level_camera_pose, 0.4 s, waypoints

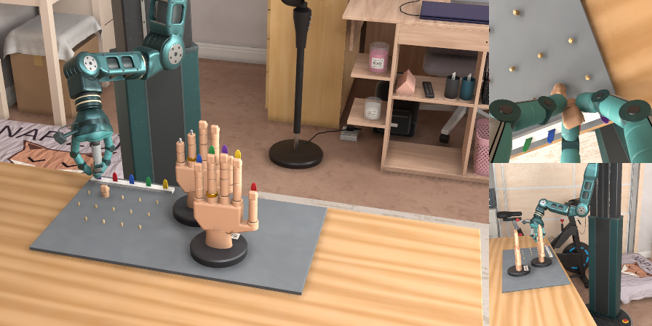R -347 863 1545, 0 100 0, -35 0 94, 12, tips 0 -13 151, 13 7 151, -13 7 151. Base. Camera 1792, 0 48 88, 100 -1 0
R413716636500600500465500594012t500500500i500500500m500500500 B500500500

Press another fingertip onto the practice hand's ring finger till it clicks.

R432700630500600500465500594000t500517491i474487482m526486481
